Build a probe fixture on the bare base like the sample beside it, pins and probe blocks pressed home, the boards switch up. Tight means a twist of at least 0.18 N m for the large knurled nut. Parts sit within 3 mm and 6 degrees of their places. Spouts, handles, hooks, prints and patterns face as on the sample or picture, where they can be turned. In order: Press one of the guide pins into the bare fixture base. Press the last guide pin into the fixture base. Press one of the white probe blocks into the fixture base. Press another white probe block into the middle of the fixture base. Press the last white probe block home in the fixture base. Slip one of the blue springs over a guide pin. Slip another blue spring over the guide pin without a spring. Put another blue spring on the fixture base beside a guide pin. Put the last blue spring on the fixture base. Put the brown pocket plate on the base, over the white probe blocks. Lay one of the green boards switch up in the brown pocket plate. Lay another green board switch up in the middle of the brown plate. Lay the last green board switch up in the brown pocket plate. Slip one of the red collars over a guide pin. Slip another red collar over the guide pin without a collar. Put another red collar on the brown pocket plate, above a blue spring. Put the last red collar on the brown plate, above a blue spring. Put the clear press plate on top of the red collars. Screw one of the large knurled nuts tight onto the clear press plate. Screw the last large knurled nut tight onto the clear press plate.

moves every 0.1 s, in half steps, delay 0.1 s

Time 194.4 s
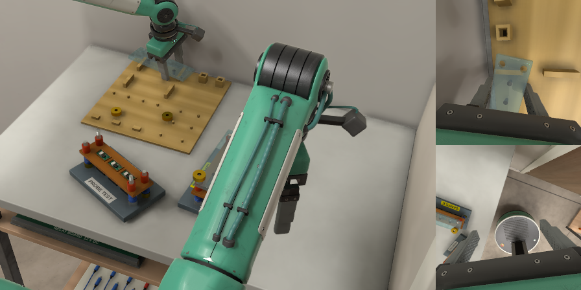C543 R530658388499600499516500401110e492638312 L482726560511598517448520417054e402630512

hold
L495476490
L493456476500502500500
L489448443500504500500
L484456403500506500500
L481464381500508500500
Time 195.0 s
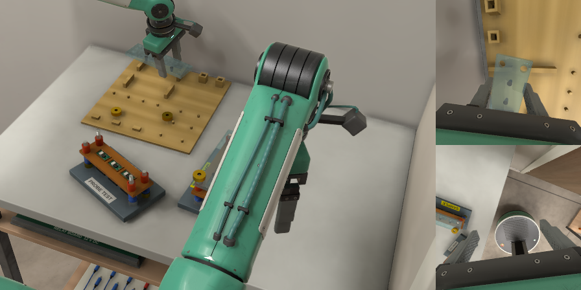C543 R530658389499600499516499401110e492638312 L481718552511598517447520418054e395625516

L480470375500508500500
L482474373498506500500
L482474373498506500500
L480474373498508500500
L480474371500508500500
